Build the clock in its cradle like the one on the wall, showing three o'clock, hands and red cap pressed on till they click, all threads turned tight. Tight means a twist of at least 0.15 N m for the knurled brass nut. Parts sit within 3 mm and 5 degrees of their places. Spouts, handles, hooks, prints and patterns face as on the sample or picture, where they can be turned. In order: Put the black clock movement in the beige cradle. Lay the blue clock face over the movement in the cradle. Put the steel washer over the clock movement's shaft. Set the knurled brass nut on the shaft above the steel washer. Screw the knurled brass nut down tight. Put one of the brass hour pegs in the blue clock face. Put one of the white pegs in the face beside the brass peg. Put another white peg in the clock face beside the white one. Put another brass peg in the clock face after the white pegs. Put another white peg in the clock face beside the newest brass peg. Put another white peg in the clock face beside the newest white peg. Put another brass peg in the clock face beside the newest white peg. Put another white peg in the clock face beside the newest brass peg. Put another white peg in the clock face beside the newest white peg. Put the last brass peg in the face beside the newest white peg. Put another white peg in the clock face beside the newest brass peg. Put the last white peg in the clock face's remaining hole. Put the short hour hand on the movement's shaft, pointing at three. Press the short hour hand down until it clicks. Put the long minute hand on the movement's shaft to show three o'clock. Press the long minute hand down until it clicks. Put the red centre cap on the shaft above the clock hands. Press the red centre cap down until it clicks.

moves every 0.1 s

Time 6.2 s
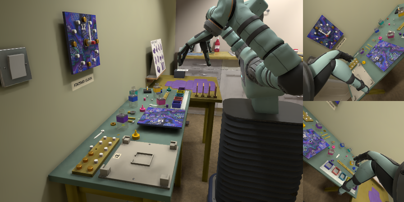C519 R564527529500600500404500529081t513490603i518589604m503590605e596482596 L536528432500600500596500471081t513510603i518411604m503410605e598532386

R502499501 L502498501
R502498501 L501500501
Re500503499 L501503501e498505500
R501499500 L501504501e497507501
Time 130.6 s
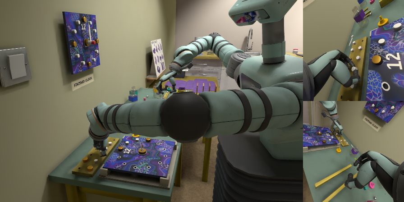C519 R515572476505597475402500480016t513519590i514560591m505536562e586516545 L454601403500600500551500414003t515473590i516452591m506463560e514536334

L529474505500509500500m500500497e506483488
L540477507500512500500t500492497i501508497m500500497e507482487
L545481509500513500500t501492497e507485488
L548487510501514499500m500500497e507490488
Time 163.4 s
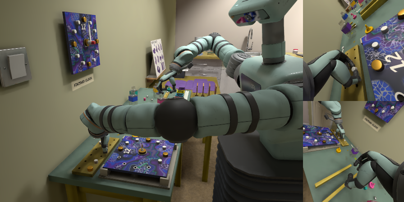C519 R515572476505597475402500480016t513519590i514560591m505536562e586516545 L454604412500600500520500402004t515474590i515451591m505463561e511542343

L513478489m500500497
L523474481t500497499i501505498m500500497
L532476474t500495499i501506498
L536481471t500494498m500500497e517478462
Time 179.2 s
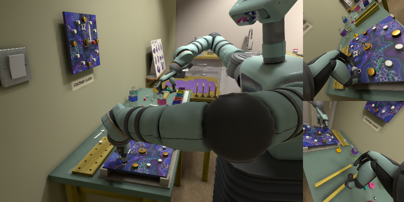C519 R515572476505597475402500480016t513519590i514560591m505536562e586516545 L475596384500600500528500404003t515472590i515451592m505463553e527530311

Lm500499499
hold
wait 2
L501502500
L501505501
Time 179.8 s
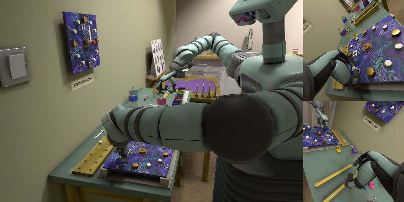C519 R515572476505597475402500480016t513519590i514560591m505536562e586516545 L475596384500600500528500404003t515472590i515451592m505462553e527530311

L501505501
L501505500
L501504499
L501502499
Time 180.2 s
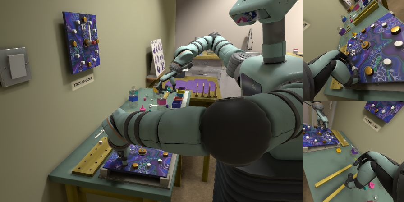C519 R515572476505597475402500480016t513519590i514560591m505536562e586516545 L475599385500600500528500404003t515472590i515451592m505462553e527531311

hold
L501500500
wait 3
Lt500496499i501504498
L501498500t500499500i500501500
L501497500t500501500i500499500
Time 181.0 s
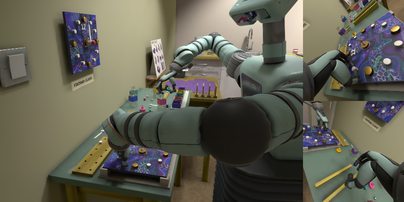C519 R515572476505597475402500480016t513519590i514560591m505536562e586516545 L475599385500600500528500404004t515473590i515451592m505462553e526532311

L501495500t500502500i500498500
L501490499t500503500i500497500
L501487500t500503500i500497500e500491502
L499492506499500500500t500503500i499495500m500500501e495493508
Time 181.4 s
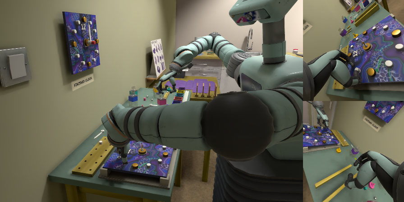C519 R515571475505597475402500480016t513519590i514560591m505536562e586516545 L475595385500600500528500404008t515476590i515448592m505462553e527529311

L498499511t500501500m500501505
L498507509m500502506
L500513503m500501506
L501513499m500500505
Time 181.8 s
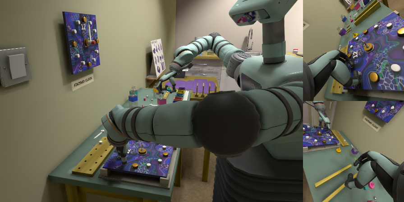C519 R515571476505597475402500480016t513519590i514560591m505536562e586516545 L474598388500600500528500404008t514475588i514445592m505464559e524530314

L502512499t500501502
L501511499
L500509499t501503505
L500500500t501504506
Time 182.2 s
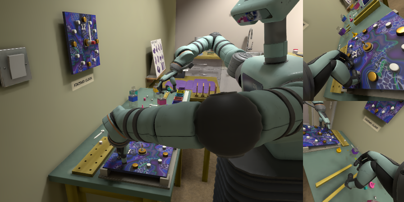C519 R516572476505597475402500480016t513519590i514560591m505536562e586516545 L474599388500600499529499404007t514474587i514444592m505464561e524531314

L500491500t501505507
L498489503501497500500
L495491509501492501500
L487496521500483501500t500499499m500500501
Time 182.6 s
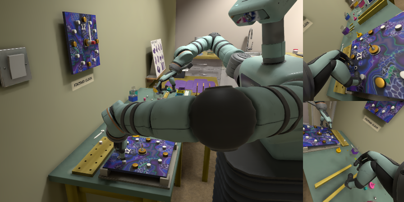C519 R515571475505597475402500480016t513519590i514560591m505536562e586516545 L471596391500600500537500407012t515479593i514444592m505464561e524529315

L478500532500475500500t500498498
L472503538500471500500e479479552
L470504540500469501500
L470502540500468502500
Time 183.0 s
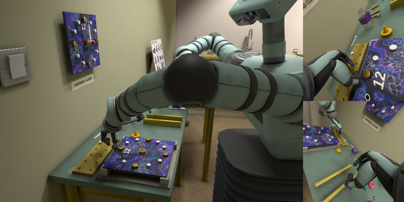C519 R515572476505597475402500480016t513519590i514560591m505536562e586516545 L459598408501600500573499432010t515477591i514444592m505464562e516520336

L471502539500468502500
L473506536500471502500
L476511531500475502500
L486514518500484501500
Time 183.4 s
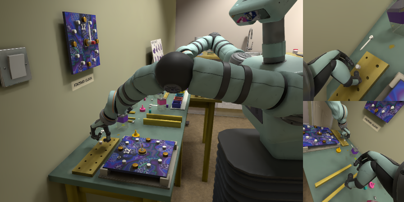C519 R515572476505597475402500480016t513519590i514560591m505536562e586516545 L448602422501600500594499466010t515477591i514444592m505464562e512522362

L496514506
L500508500
hold
hold
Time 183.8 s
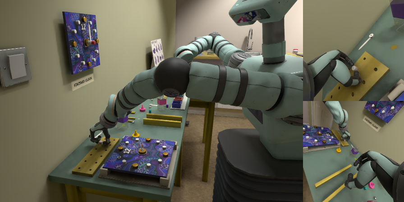C519 R515571476505597475402500480016t513519590i514560591m505536562e586516545 L447605423500600500595500468010t515477591i514444592m505464562e512525366

hold
hold
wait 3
Li500500499
L502498498
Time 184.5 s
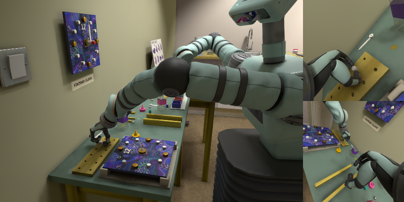C519 R515572476505597475402500480016t513519590i514560591m505536562e586516545 L447605423500600500595500468010t515476591i514444592m505464562e512525366

hold
L501498498
L501499498
Li500500501
Lt500498500i500502501
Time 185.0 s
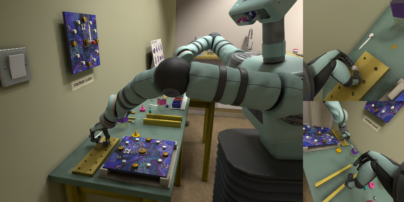C519 R515572476505597475402500480016t513519590i514560591m505536562e586516545 L447605423500600500595500468010t515476591i514444592m505464562e512525365

Lt500496499i500504500
L501498499i501505500
Lt500497500i501505500
Lt500498500i501505500
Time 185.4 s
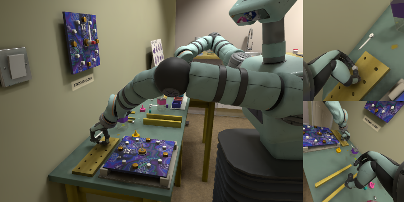C519 R515572476505597475402500480016t513519590i514560591m505536562e586516545 L447605423500600500595500468004t515473591i515449592m505464562e512525365

Li500505500
L502497499t500500499i500502499
L502492499t501497497i501505496m500500498e501496502
L503487497t501494496i502507495m500500497
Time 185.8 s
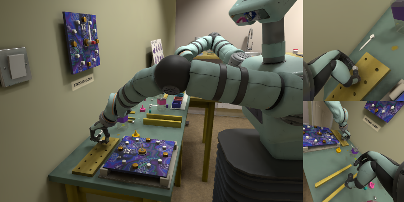C519 R515572476505597475402500480016t513519590i514560591m505536562e586516545 L447603423500600500595500468003t515473590i515451591m505464561e512524366

L510483487
L518481477t500492497i501508497m500500497
L524484469m500500497
L528490464e507480462
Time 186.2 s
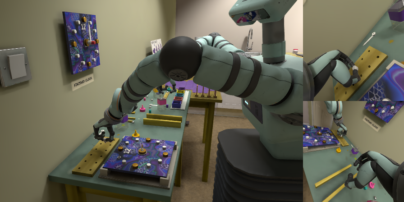C519 R515572476505597475402500480016t513519590i514560591m505536562e586516545 L455597412499600500595501468002t514472590i515452592m505464557e514513357

L530492462t501492497m500500497e509488456
L529492462
L527492464
L525493468m500500498
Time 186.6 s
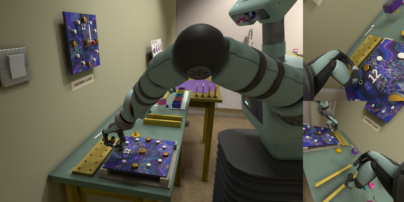C519 R515572476505597475402500480016t513519590i514560591m505536562e586516545 L466594397499600500595501468002t514472590i515452592m505464555e519508338

L518499479
L509505489
L504505496
Lm500499499
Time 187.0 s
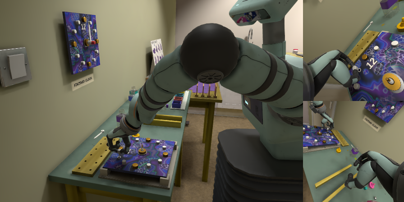C519 R515572476505597475402500480016t513519590i514560591m505536562e586516545 L470595393500600500595500468002t514472590i515452592m505463554e522508332

hold
hold
hold
L500503499
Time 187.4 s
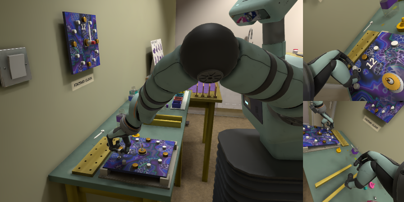C519 R515572476505597475402500480016t513519590i514560591m505536562e586516545 L470596393500600500595500468002t514472590i515452592m505463553e522508332

L498507499
L499506500
L500504500
L501503499
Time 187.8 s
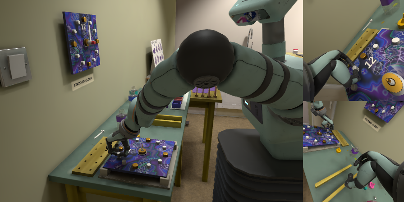C519 R515572476505597475402500480016t513519590i514560591m505536562e586516545 L469599393500600500595500468002t514472590i515452592m505463553e520510332

L502502499
L501502499
hold
hold
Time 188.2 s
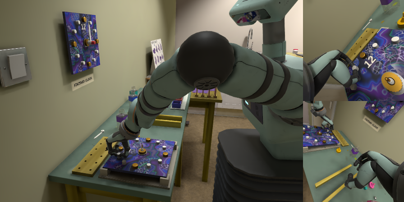C519 R515572476505597475402500480016t513519590i514560591m505536562e586516545 L469599392500600500595500468002t514472590i515452592m505463553e520511332

L501500500
hold
hold
R499498505501501500500 L501499499t501496499i501504498
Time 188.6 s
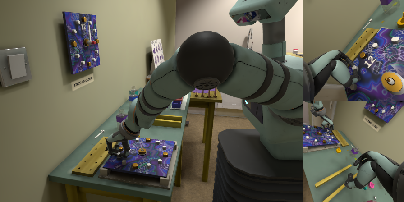C519 R515572476505597475402500480016t513519590i514560591m505536562e586516545 L469599392500600500595500468002t514472590i515452592m505463553e520511332

R498498513503503501500 L501498499t500500499i500501500
R497498525505505501500 L501497499t500501500i500499500
R495497535506507501500 L502495499t500502500i500498500
R493496540507508501500 L502490499t500502500i500497500
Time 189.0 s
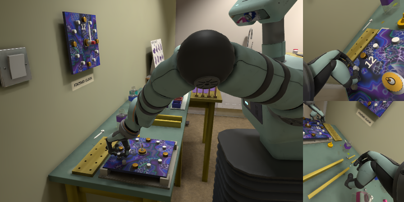C519 R513571489502598482401500489016t513519590i514560591m505536562e592517546 L469598392500600500595500468005t514474590i515450592m505463553e521510332

R493496543508508501500 L500486500t500503500
R493497544508509500500 L495491502i499495499m500500501e500494507
R492497544508509500500 L491499504m500501505e496500510
R492498543508509500500 L493508503t500500501i499497500m500500505e493509508
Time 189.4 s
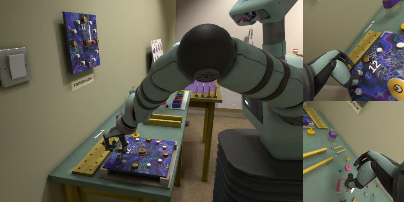C519 R509570509500600493400500502016t513519590i514560591m505536562e597518546 L467596394500600500595500468009t514476590i515445591m505463555e521508334

R493498538507508500500 L498513500m500500505e494511503
R495497527505506500500 L501513499m500500505e495511501
R497497516504504500500 L502512498e495510503
R498499507 Lt501502503
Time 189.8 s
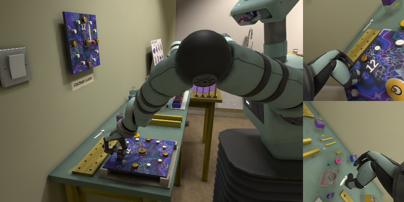C519 R507570520500600499400500510016t513519590i514560591m505536562e598518546 L467599394500600500595500468006t513473586i514445592m505463561e519511335

L499509498
L498500498t502505506
L499490498
L501484500500503501500t502505506
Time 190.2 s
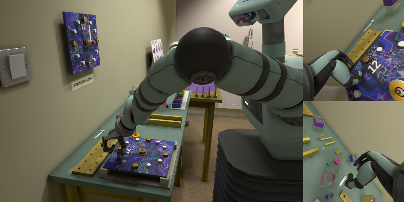C519 R506571520500600500400500510016t513519590i514560591m505536562e598518546 L466597394501600499594499467010t515476591i514445592m505463561e520509335

L504479504501508501500t501503503
L508472510501518500500t500500499m500500501e507489495
L510465515500527500500t499498498e508491491
L509463518500531500500e506497489
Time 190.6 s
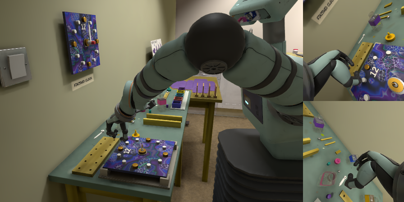C519 R507570520500600500400500510016t513519590i514560591m505536562e599518546 L469584399500600499580500440010t515477591i514445592m505463562e523504332

L508465518500530500500
L506473513501523500500
L505483507501516500500
R501498499 L503490503500508500500
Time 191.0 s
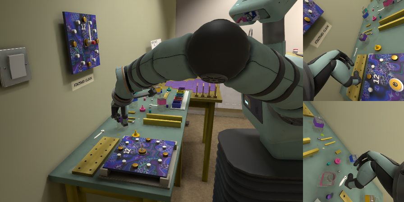C519 R507570520500600500400500510016t513519590i514560591m505536562e599518546 L471574405500600500558500418010t514476591i514445592m505463562e524507328

hold
hold
hold
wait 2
L501500499
